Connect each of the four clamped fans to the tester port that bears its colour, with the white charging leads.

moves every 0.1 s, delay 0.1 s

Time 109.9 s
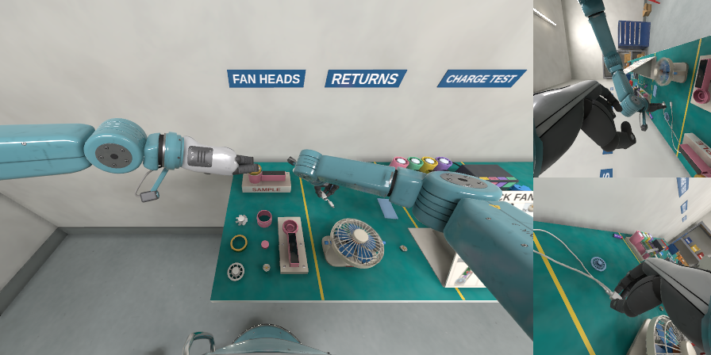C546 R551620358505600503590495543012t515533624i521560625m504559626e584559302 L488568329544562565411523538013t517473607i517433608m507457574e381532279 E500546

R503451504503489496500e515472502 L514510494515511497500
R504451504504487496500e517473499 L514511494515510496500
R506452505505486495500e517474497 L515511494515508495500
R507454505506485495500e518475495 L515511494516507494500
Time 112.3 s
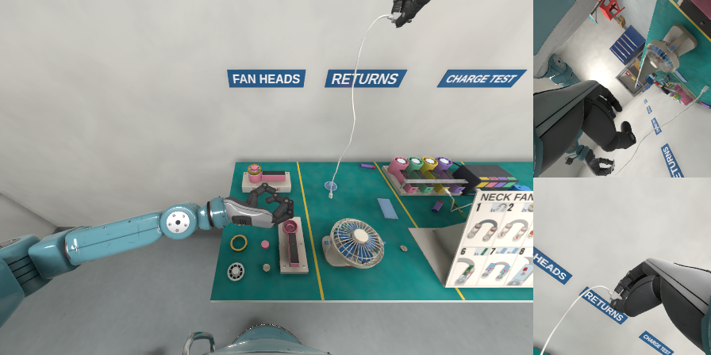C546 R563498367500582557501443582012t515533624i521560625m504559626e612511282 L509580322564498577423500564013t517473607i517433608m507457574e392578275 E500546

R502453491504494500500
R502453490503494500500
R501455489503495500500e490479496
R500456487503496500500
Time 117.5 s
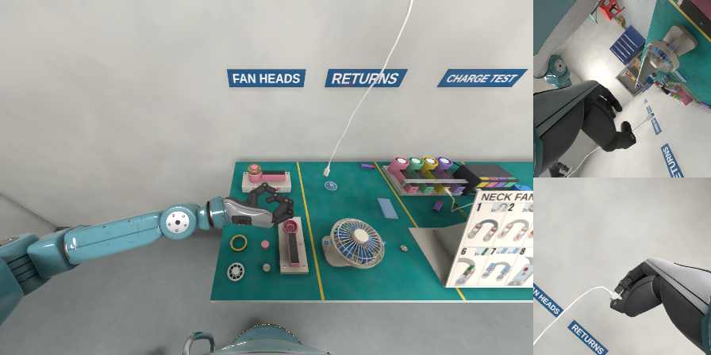C546 R560449338489576563486436575012t515533624i521560625m504558625e604489273 L509580322564498577423500564013t517473607i517433608m507457574e392577276 E500546

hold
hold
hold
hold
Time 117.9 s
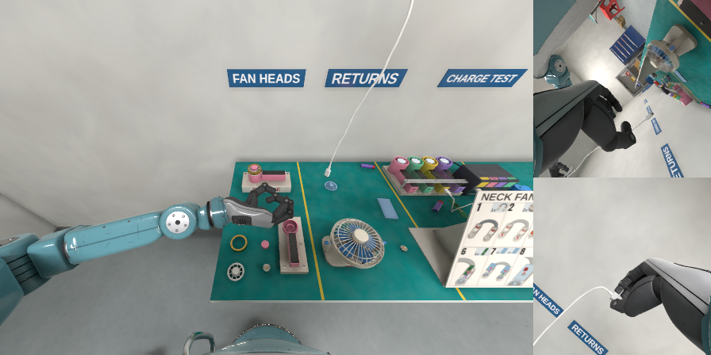C546 R560449338489576563486436575012t515533624i521560625m504558625e604489273 L509580322564498577423500564013t517473607i517433608m507457574e392577276 E500546

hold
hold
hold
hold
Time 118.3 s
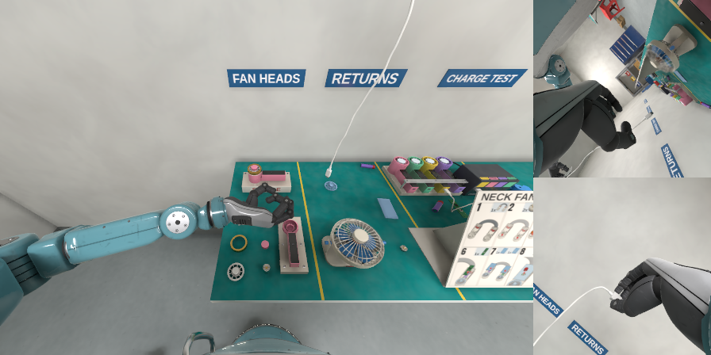C546 R560449338489576563486436575012t515533624i521560625m504558625e604489273 L509580322564498577423500564013t517473607i517433608m507457574e392577276 E500546

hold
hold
Rt500521492i500487495m501491496
hold
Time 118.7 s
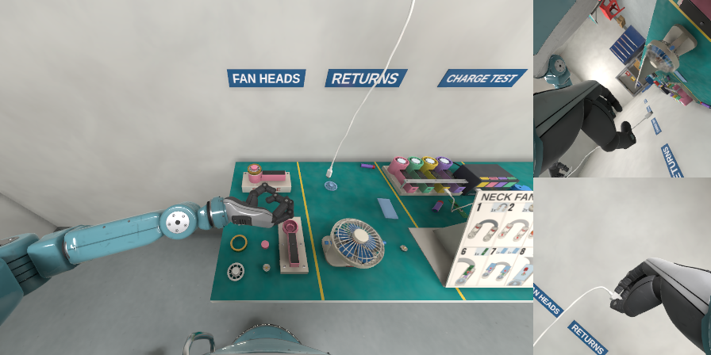C546 R560449338489576563486436575012t515533624i521560625m504558625e604489273 L509580322564498577423500564013t517473607i517433608m507457574e392577276 E500546

hold
hold
hold
hold
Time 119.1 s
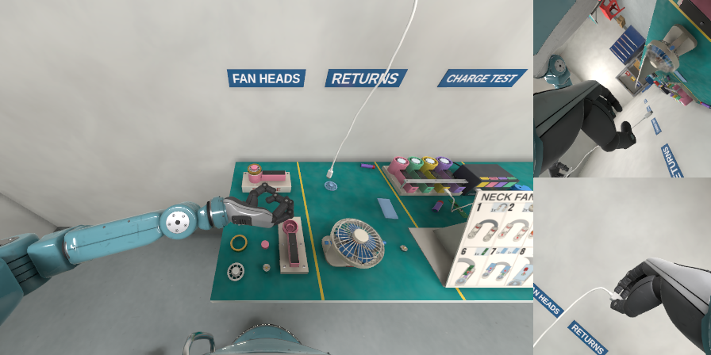C546 R560449338489576563486436575012t514532624i521559625m504559625e604489273 L509580322564498577423500564013t517473607i517433608m507457574e392577276 E500546

hold
L506502503501501500500
L514504507502502501500
R500500500 L523507512502504501500
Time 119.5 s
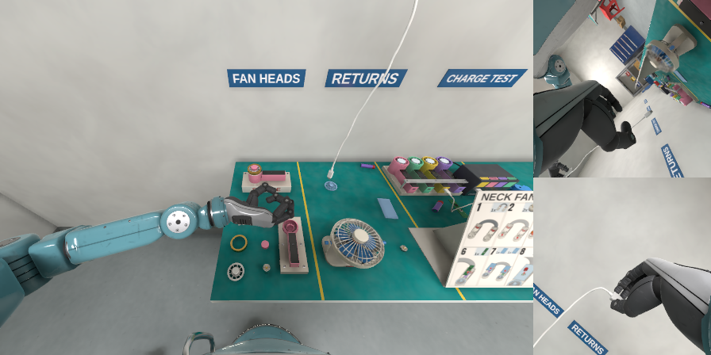C546 R560449338489576563486436575012t514532624i521559625m504559625e604489273 L512581323565497576424499565013t517473607i517433608m507457574e395580276 E500546

L529508516501505500500
L534510518500505499500e541524507
Rt502521493i499488496 L535510519499505498500e543518509
L531507519498503498500e539512508
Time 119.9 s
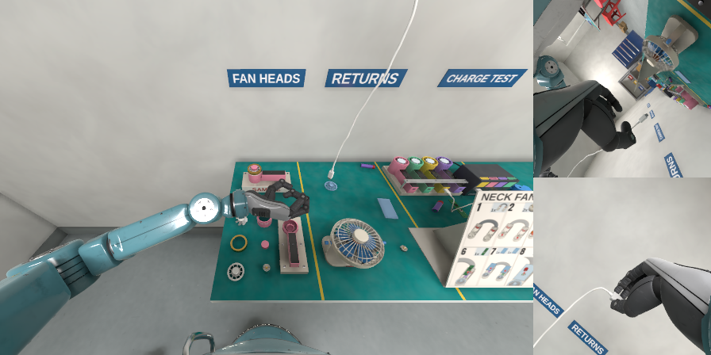C546 R559449338489576563486436575012t514532624i521559625m504559625e603489273 L525585330570496571429499570013t517473607i517433608m507457574e412590279 E500546

L525503518e531506508
L517500515499500500500e522501508
L511500511e514499507
L506500506500500500500e507498504
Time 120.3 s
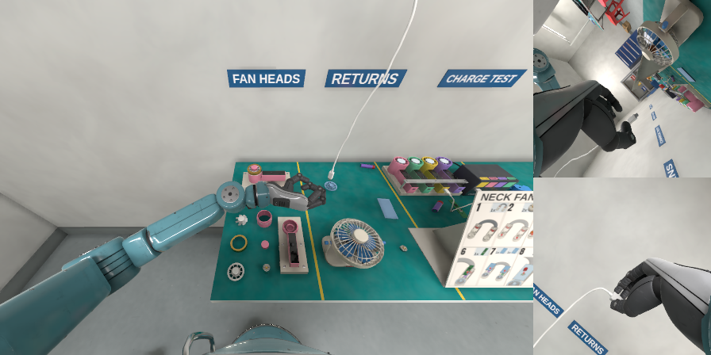C546 R560449338489577563486436575012t514532624i521559625m504559625e604490273 L533586336571497570430501571013t517473607i517433608m507457574e423592282 E500546

hold
hold
Rt503522492
L500500500
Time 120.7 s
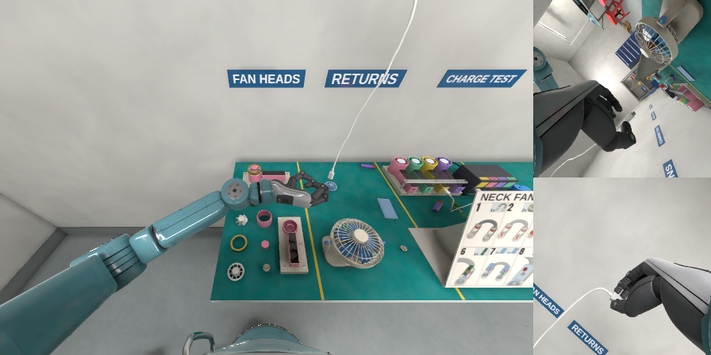C546 R559449338489576563486436575012t514532624i521559625m504559625e604490273 L534586337571496570430501571013t517473607i517433608m507457574e423592283 E500546

L506498501
L512495501
L517492502500501499500
L519492503
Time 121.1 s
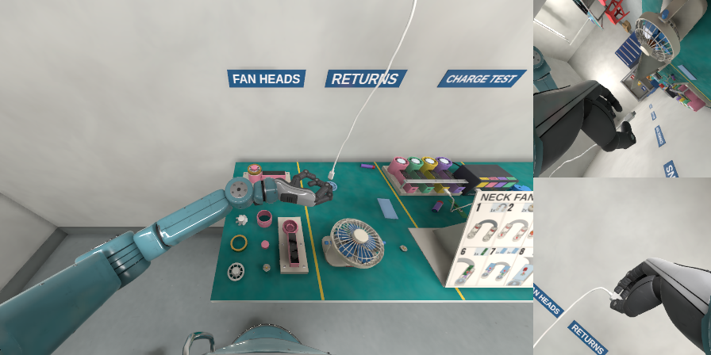C546 R560449338489577563486436575012t515532624i521559625m504558625e604490273 L540583338572496570430502572013t517473607i517433608m507457574e427591285 E500546

L516494506
L512497507
L509499507
L507500506
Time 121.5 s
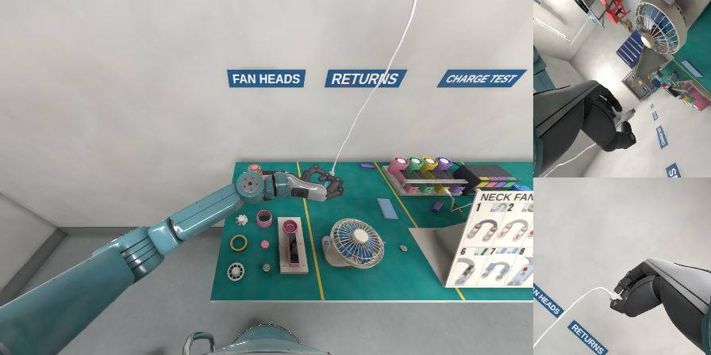C546 R560449338489577563486436575012t515532624i521559625m504558625e604490273 L544582341572496569431502572013t517473607i517433608m507457574e433590287 E500546

L504500504
hold
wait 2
Lt501495499i501505500
hold
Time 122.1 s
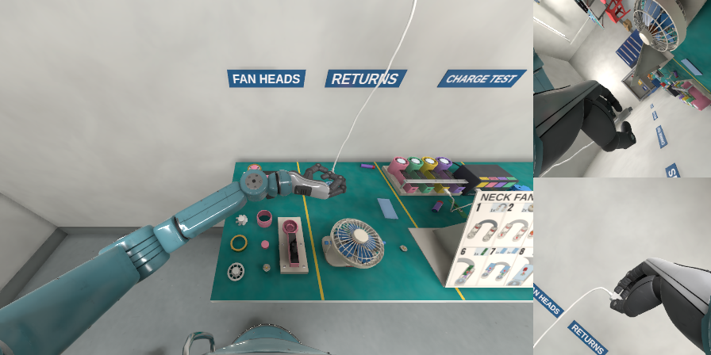C546 R559449338489576563486436575012t515532624i521559625m504558625e604490273 L545582342572496570430502572013t517473607i517433608m507457574e435590287 E500546

hold
Lt500498500i500505500
Li500505500
Lt500499500i500505500
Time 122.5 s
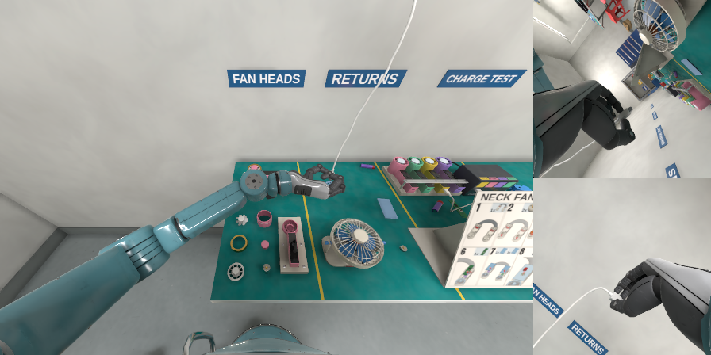C546 R559449338489576563486436575012t515532624i521559625m504558625e604490273 L545582342572496570430502572005t518468606i518439608m507457574e435590287 E500546

Lt500497500i501505500
Lt500499500i500501500
Lt500496498i501505497m500500499
Lt501490494i502510493m500500497
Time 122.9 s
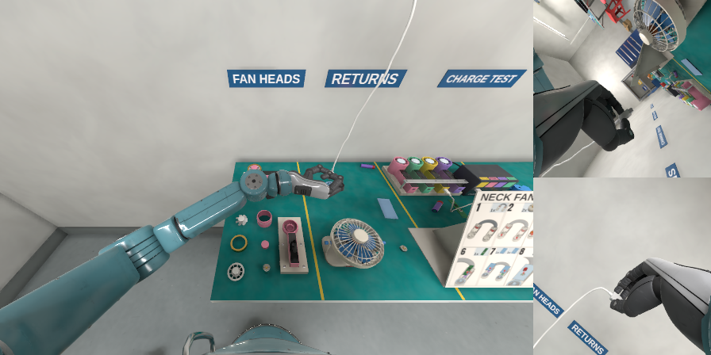C546 R560449338489576563486436575012t515532624i521559625m504558625e604490273 L545582342572496570430502572002t518467606i518443608m507457574e435590287 E500546

Lt502485492i503514491
Lt502487493i503512492m500500497
Lt502486493i503514492m500500497
Rt504522493i499488495 Lm500500497
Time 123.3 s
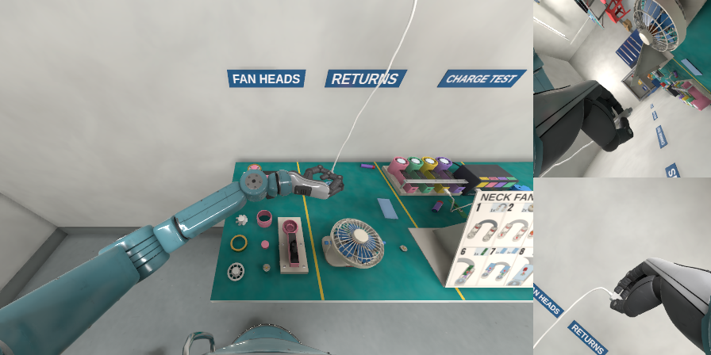C546 R560449338489576563486436575012t515532624i521559625m504558625e604490273 L545582342572496570430502572000t518465605i519444607m507457570e435590287 E500546

Lm500500497
Lm500500497
hold
Lm500500497
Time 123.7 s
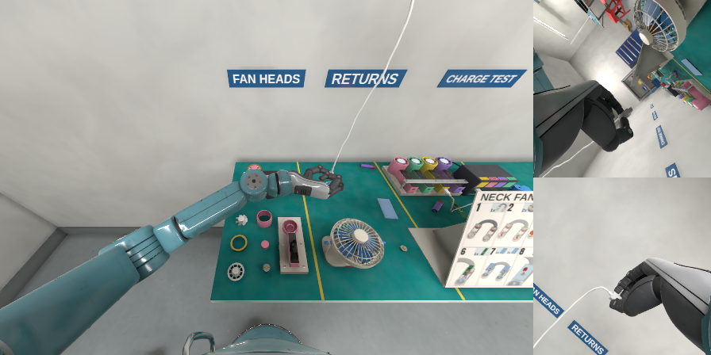C546 R560449338489576563486436575012t516532625i521559625m504558625e604490273 L545582342572496570430502572000t518465605i519444607m507457566e435590287 E500546

R499504500499499500500 L497499500498500500500
R497512501499498500500 L492497501495501501500
R495524503498496499500 L486494501492502503500m500499498e481484512
R493535504497493499500t501522492i499487495m500492496 L479490502488503504500e474477515
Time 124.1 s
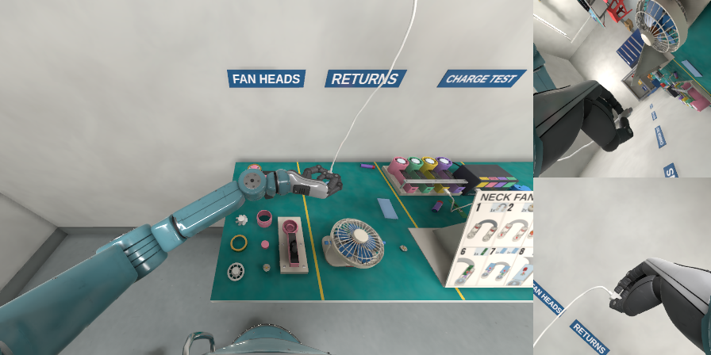C546 R559453339488577562485436576012t516532625i521559625m504558625e606493274 L543581342572500569431504572000t518465605i519444607m507457564e430586290 E500546

R491542505496491499500 L474488503485503505500
R490547505495490499500 L472487502483503505500
R489550505495489498500 L471486502483502506500
R489550505495489498500e516526500 L471486502483500507500
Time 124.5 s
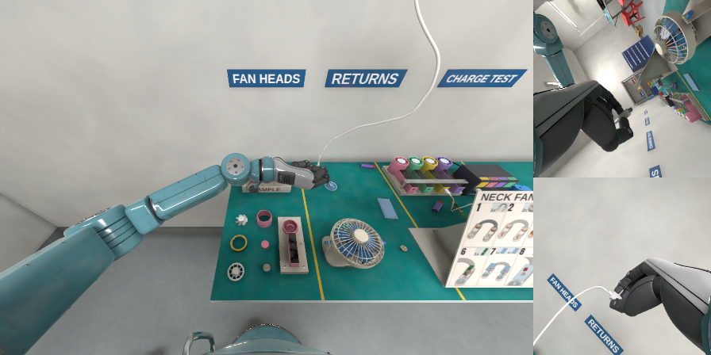C546 R554474341481581555471442576012t516532625i521559625m504558625e614504276 L530576342574523563433517572000t518465605i519444607m507456563e418575294 E500546

R489550505495490498500e515524498 L472487503483498507500
R490550505495490498500 L473488503483497508500
R490551505495490498500 L475488502484495508500e478463505
R489551505495490498500 L476488502484494508500e479463503
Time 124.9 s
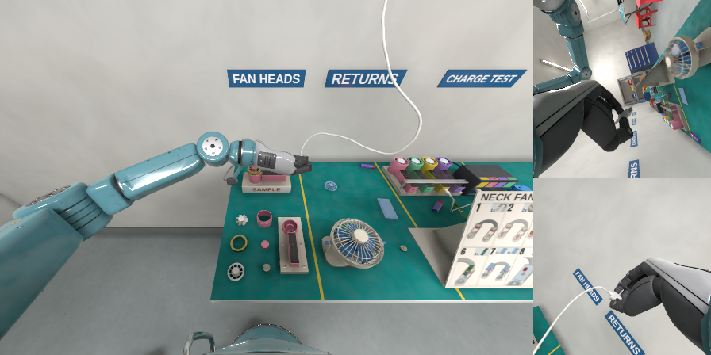C546 R549496342476586546459448575012t516533625i521559625m504558625e619515276 L519572343567546558427526563000t518465605i519444607m507456563e408561297 E500546

R489550505495489497500 L476488502484493507500e482464501
R489550505495489497500 L476489502485491507500e483467498
R489550505495490497500 L477489502486490507500e485468497
R489550506496490497500 L479489502486489506500e487468496
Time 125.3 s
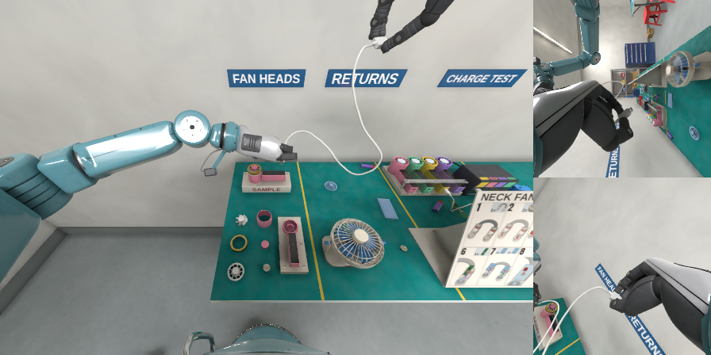C546 R544517344474589536445455571012t516533625i521559625m504558625e622524276 L508568343555564554417531547000t518465605i519444607m507456563e401546296 E500546

R489550506496490497500 L480490502487488505500e489468495
R488550505496490497500 L480491501487487505500
R489548505496490497500 L480491501488486505500
R490544505496491498500 L481491502488486504500
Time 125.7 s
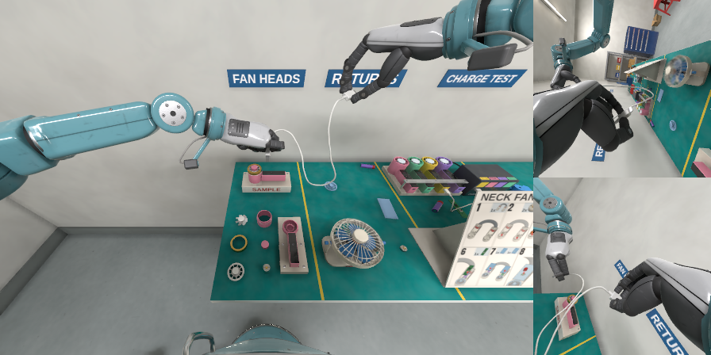C546 R539539346473593527433462564012t516533625i521559625m504558625e622532278 L499564344540577550408531525000t518465605i519444607m507456563e396533293 E500546

R492535504497493498500 L481491502489486503500
R494525502498495498500 L481492501489485502500
R497514501499497499500 L481492502490484501500e493473488
Re500499500 L483492501491483500500
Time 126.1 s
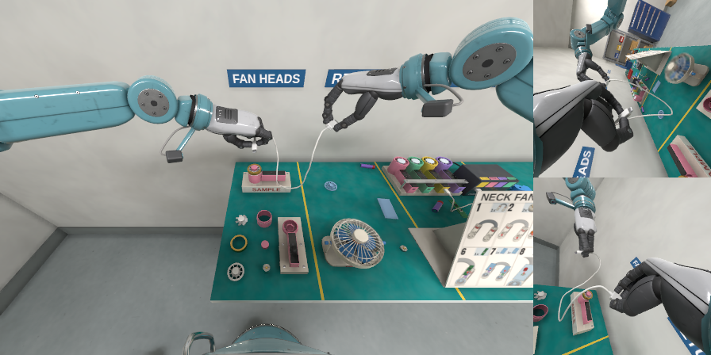C546 R537550347473594522428466560012t516533625i521559625m504558625e621536280 L491562344528585545405531502000t518465605i519444607m507456563e393522289 E500546

L483492502492483500500
R500499500 L483492501492483499500
Rt500521492m501492497 L483493501492483498500
L483493502492483498500
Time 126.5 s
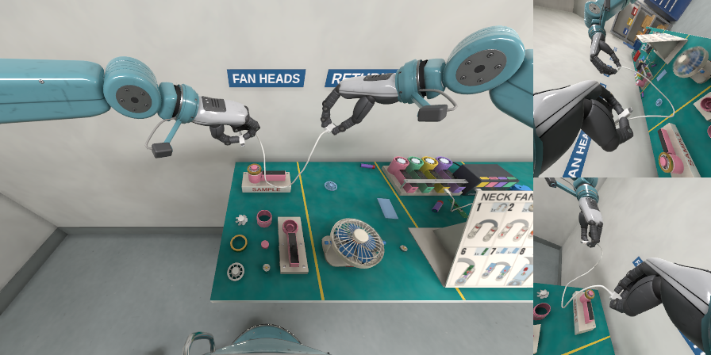C546 R537550347473594522427466560012t516532625i521559625m504558625e621535280 L483558345519590540408530475000t518465605i519444607m507456563e390513283 E500546

L483493502493483497500
L484494501494482497500
L484494501495482496500
L484493501495483495500e493496490
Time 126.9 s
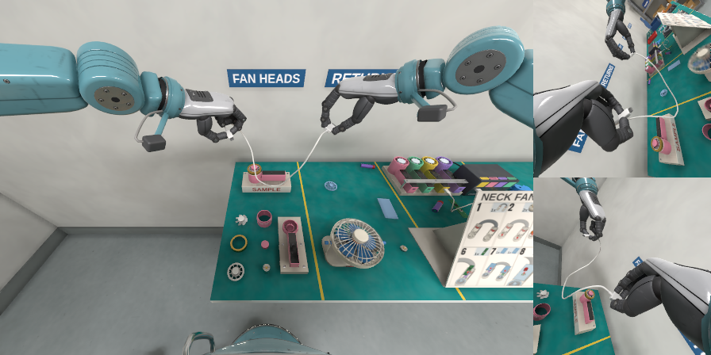C546 R537550347473594522427466560012t515533625i521559625m505559626e621535280 L475556345513593535421531447000t518465605i519444607m507456563e387511279 E500546

L484493501496483494500
L484494501496482494500
L485495501496482494500
L485495501497483494500
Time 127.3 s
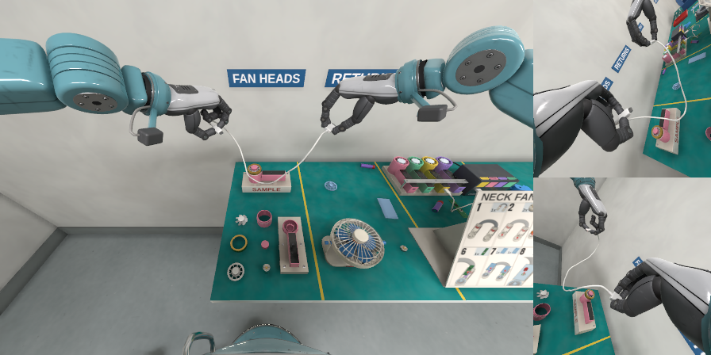C546 R537550347473594522427466560012t515533625i521559625m505559626e621535280 L468553345512594533440534427000t518465605i519444607m507456563e384511276 E500546

L485495501497484494500
L486495501497485495500
Rt502521493 L489496501497488496500
L493497501498491497500
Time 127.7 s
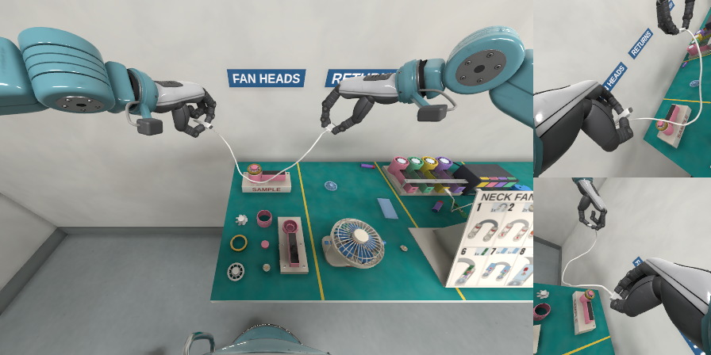C546 R537550347473594522427466560012t515533625i521559625m505559626e621535280 L462551346513594532460534415000t518465605i519444607m507456563e382512274 E500546

L496498500499495498500
L498499500500498499500
hold
hold
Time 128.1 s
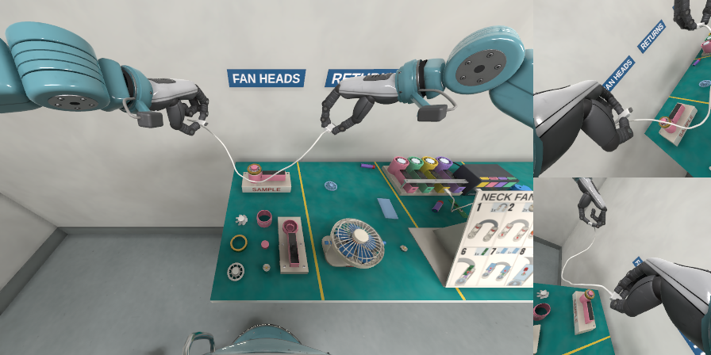C546 R537550347473594522427466560012t515532625i521559625m505559626e621535280 L461550346513594532465534413000t518465605i519444607m507456563e382512273 E500546

hold
B500499500
B501495500
B501489500
B502482500
B503476500
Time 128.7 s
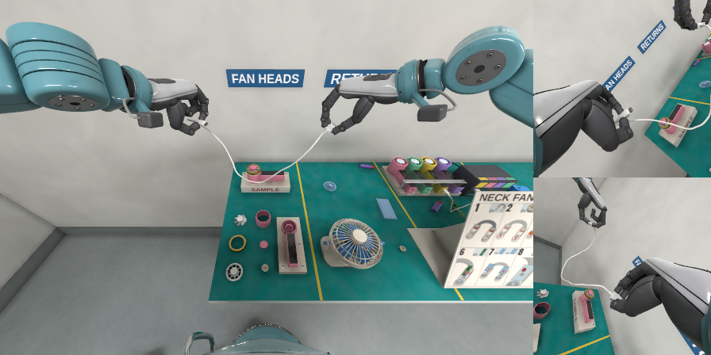C546 R537550347474594522427466560012t515532625i521559625m505559626e621535280 L461550346513594532464534413000t518465605i519444607m507456563e382512273 E500546

B504471500
Rt503521493 B504466500
B505461500
B505456500
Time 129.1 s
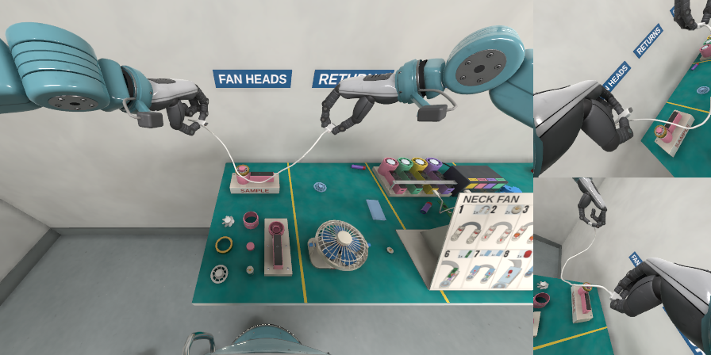C546 R537550347474594522427466560012t515532625i521559625m505559626e623535280 L461550346513594532464534413000t518465605i519444607m507456563e385512273 E500546

B506451500
B506447500
B507444500
B507440500
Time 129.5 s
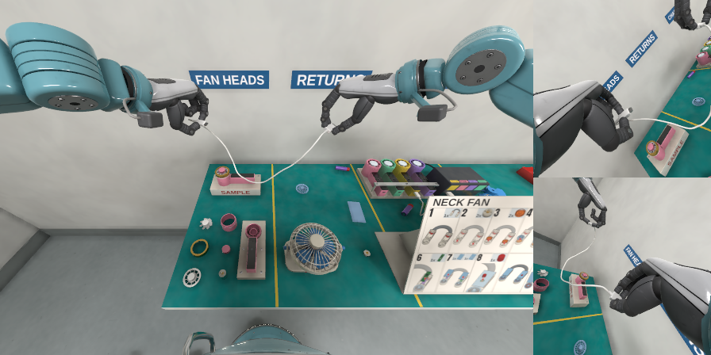C546 R537550347473594522427466560012t516532625i521559625m505558626e624535280 L461550346513594532464534413000t518465605i519444607m507456563e385512274 E500546

B508437500
B508434499
B508432499
B509430500
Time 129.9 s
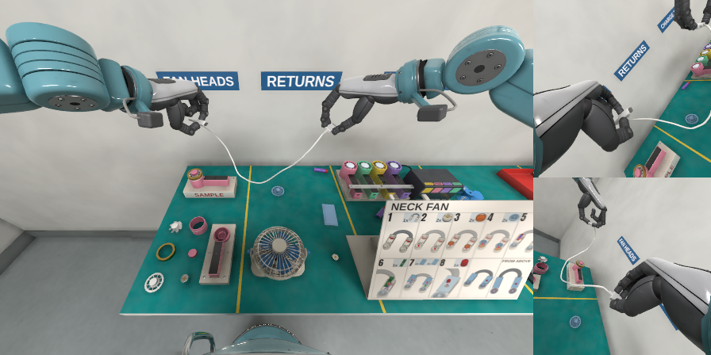C546 R537550347473594522427466560012t516532625i521559625m505558626e625535280 L461550346513594532464534413000t518465605i519444607m507456563e386512274 E500546

B509429500
B509428500
B509428500
B508428500
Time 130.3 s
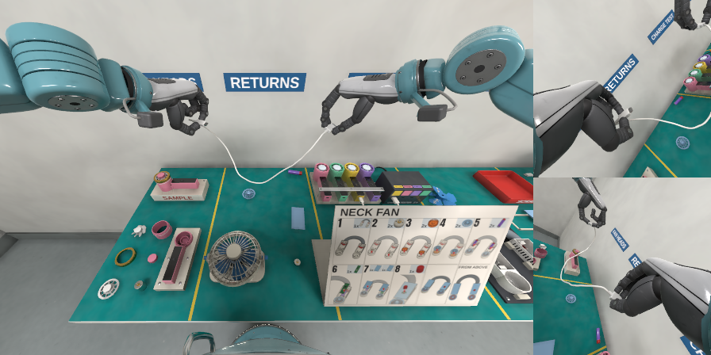C546 R537550347473594522427466560012t516532625i521559625m505558626e625535280 L461550346513594532464534413000t518465605i519444607m507456563e386512274 E500546

B508429500
R500500500 B509431500
B509432500
B508434500
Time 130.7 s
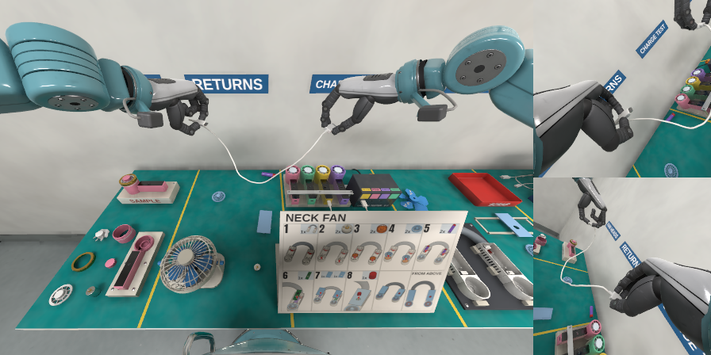C546 R537550347473594522427466560012t516532625i521559625m505558626e624535280 L461550346513594532464534413000t518465605i519444607m507456563e386512274 E500546

B507437500
B507440500
B507443500
B507447500
